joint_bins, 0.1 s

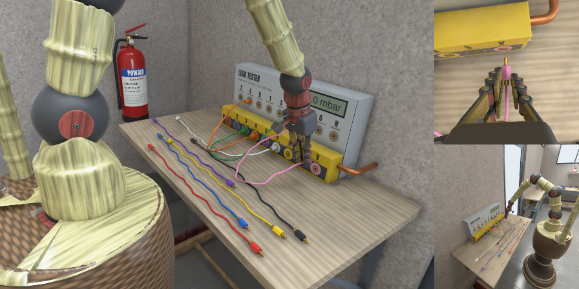R joints 18 15 35 93 0 18 0, 632 -199 89, 31 -10 -95, -32 -95 0, 14. Torso joints 252. Base. Camera -174 -527 527, 68 59 -43, 66 -75 4

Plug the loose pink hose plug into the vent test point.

128 133 130 124 136 125 116 0 128 128 128 128
